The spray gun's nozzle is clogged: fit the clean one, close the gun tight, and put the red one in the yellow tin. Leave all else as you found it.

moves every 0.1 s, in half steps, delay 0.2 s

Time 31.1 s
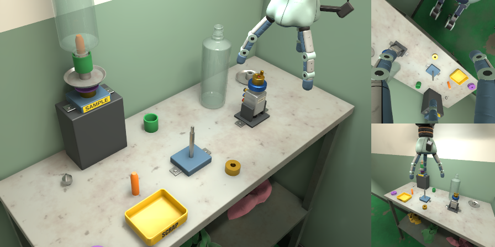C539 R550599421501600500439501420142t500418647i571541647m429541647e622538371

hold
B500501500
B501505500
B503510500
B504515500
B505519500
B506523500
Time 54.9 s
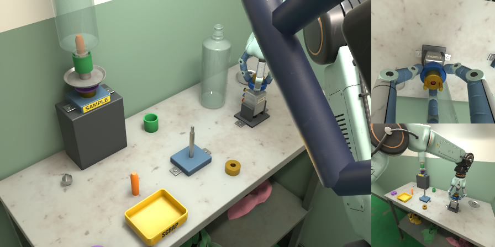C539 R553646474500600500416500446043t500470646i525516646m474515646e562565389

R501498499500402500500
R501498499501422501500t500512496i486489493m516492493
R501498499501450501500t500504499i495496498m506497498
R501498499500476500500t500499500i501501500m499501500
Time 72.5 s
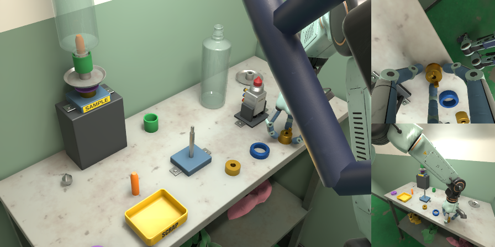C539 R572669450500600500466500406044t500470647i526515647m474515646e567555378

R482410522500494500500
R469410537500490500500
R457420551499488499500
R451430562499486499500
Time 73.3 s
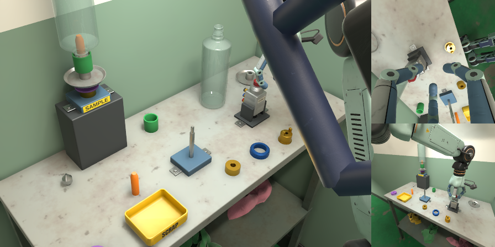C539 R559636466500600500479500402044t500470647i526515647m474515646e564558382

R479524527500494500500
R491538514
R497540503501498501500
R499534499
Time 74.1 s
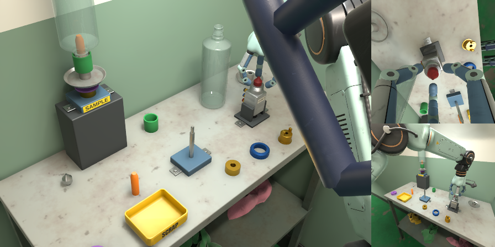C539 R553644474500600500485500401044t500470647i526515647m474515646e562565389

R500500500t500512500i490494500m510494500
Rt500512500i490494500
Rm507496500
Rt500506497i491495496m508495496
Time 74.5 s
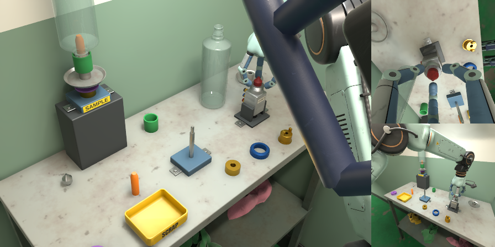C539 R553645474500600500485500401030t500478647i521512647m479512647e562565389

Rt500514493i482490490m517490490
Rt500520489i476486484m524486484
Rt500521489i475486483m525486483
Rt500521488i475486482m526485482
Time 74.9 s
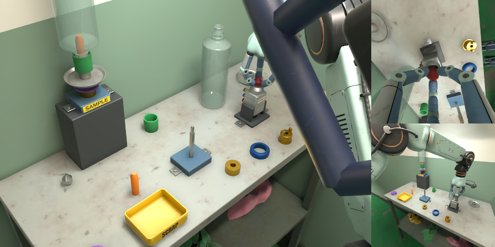C539 R553645474500600500485500401018t500483646i515508645m485509645e562565389

Rt500521488
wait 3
R500496500
R500484500
R497472497
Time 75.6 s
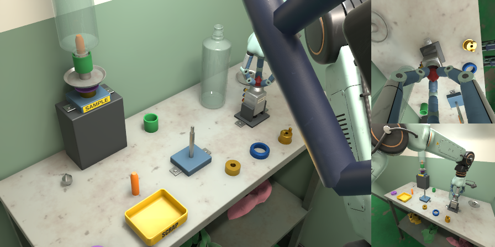C539 R553645474500600500485500401016t500484645i514508645m485509645e562565389

R488470490
R471478480
R452498466
R437520455
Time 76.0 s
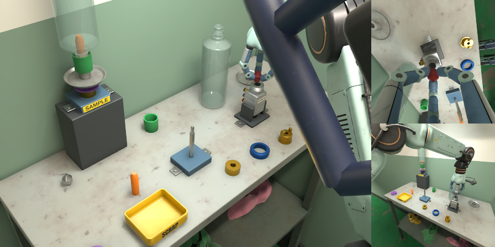C539 R550639472500600500485500401016t500484645i514508645m485509645e561563386

R426538449
R423552446
R424562447
R431570452
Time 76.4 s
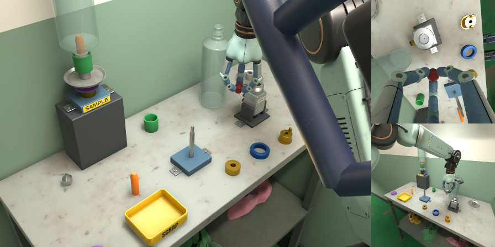C539 R534646461500600500485500401016t500484645i514508645m486509645e555559380

R445574461
R459574470
R475566482
R489554494
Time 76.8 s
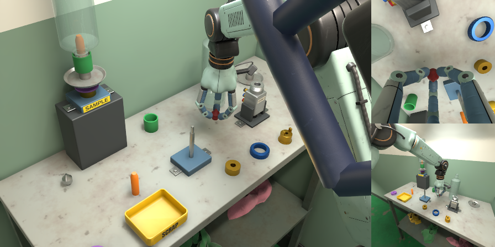C539 R522662453500600500485500401016t500484645i514508645m486509645e550561379

R496538498
R500522500t500516492i480488488m519488488
R501510499t500506498i493496497m507495497
Rt500499500i501500500m499500500
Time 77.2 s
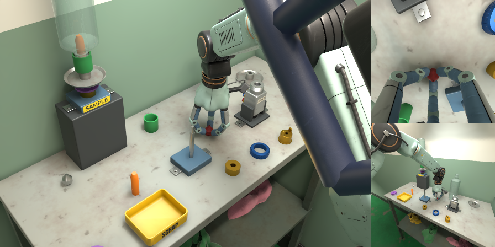C539 R520671452500600500486500401016t500484645i514508645m485509645e548564381

Rt500497500i502502500m498502500
Rt500496500i504502500m496503500
hold
Rt500497500i503502500m498501500
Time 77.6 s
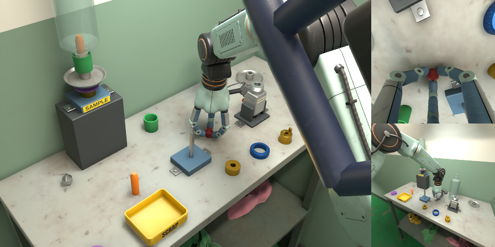C539 R520672452500600500485500401022t500481646i516509646m483510646e548564381

Rt500497500i503502500m498501500
Ri503502501m498501501
Rt500497501
hold
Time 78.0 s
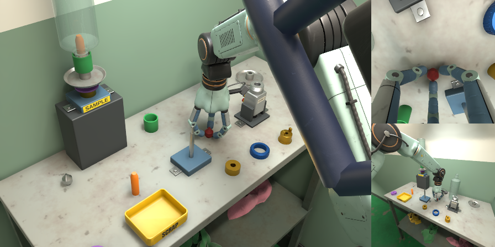C539 R520672452500600500485500401031t500477646i520512646m480512646e548564381

hold
R500490500m499500500
R500476500t500495500i505503500m495503500
R497454500
R492434497500496500500m496502500
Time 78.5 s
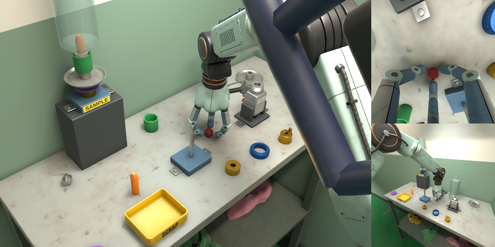C539 R520670452500600500485500401033t500475647i521512647m479512646e548563381

R474424486501486501500
R451424474503476503500
R431432466503470506500
R419442460503468506500
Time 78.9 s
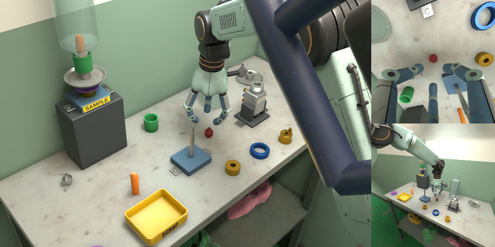C539 R516656450499600501492501400043t500470647i526515647m474515646e549559376

R414452454503476506500
R415462443501490507500
R419476430501510507500
R428490419503528506500
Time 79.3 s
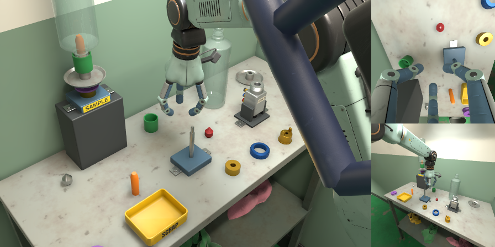C539 R498644440494600503512504401043t500470647i526515647m474515647e547555369

R434500411503542506500
R437506408501550507500
R434514411503552506500
R428518416503554506500
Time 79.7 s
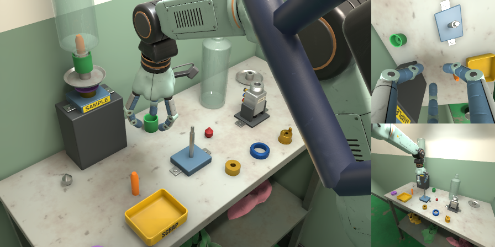C539 R482642422491599507488506401043t500470647i526515647m474515647e545551359

R421524429501550504500
R410528444501548501500
R402536465501556501500
R400542483499564501500
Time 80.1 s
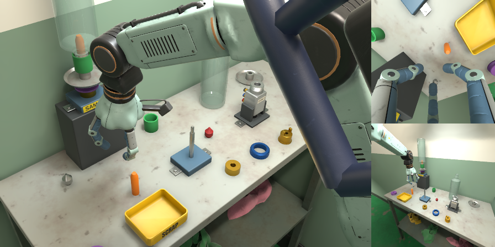C539 R463647404493599514448508415043t500470647i526515647m474515647e537553353

R409544502499570501500
R420544514501570501500
R441540516501550501500
R460536518500530503500
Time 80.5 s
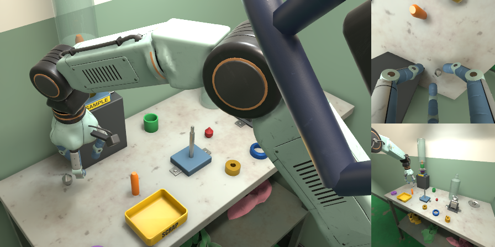C539 R443656404500599516413508451043t500470647i526515647m474515647e519568358

R475526517500514503500
R484518512500506500500
R491510505500502500500
hold
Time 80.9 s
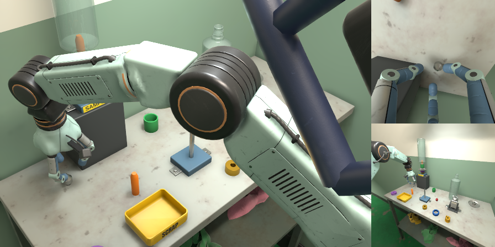C539 R437662407502599516407508464043t500470647i526515647m474515647e512578361

hold
hold
R499502499
R497504497
R496510496
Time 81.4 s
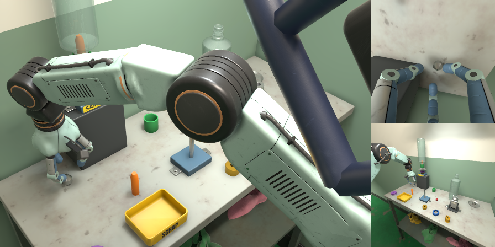C539 R437663407502599516407508464043t500470647i526515647m474515647e512578361

R494518497
R494532497
R497542497
R500534500
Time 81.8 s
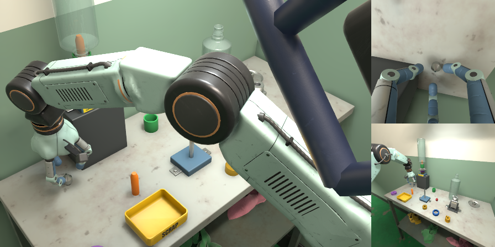C539 R436665406502599516407508464043t500470647i526515647m474515647e511579361

R500516500
R500504500
hold
hold
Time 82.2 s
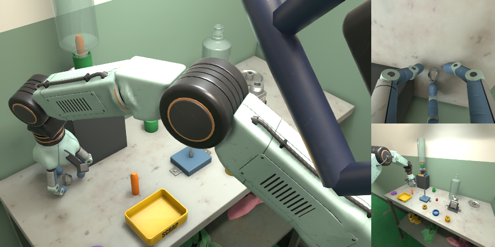C539 R435672406502599516407508464043t500470647i526515647m474515647e509582361

Rt500507500i495497500m505497500
R500500500t500513500i489494500m510494500
Rt500513500m510494500
Rt500506500i493496500m509495500
Rt500504500i495497500m505497500
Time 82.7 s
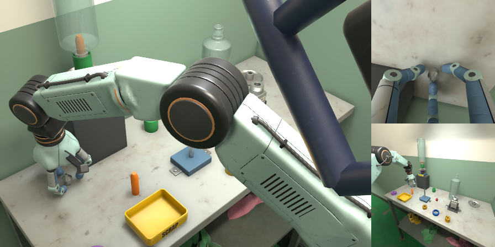C539 R435672406502599516407508464029t500479647i520512647m480512647e509582361

Rt500504498i496498498m504498498
Rt500510495i489494494m510494494
Rt500513493i484491490m515491490
Rt500511495i486492492m514492492
